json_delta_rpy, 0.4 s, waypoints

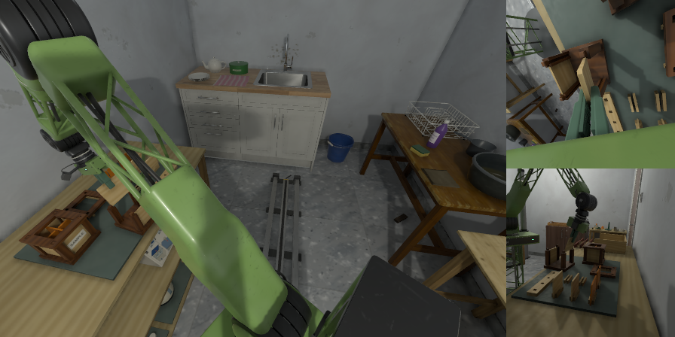R 799 66 172, -32 -13 -94, 87 36 -34, 5. Base. Camera -4 131 767, 51 -57 -64, -74 -67 0

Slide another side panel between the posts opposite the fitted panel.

{"arm": {"position": {"x": -6.4, "y": -2.6, "z": -3.5}, "rotation": {"roll": 3.9, "pitch": -9.3, "yaw": -0.3}, "grip": 0.00}, "base": {"forward": 0.0, "left": 0.1, "turn_left": 0.0}}
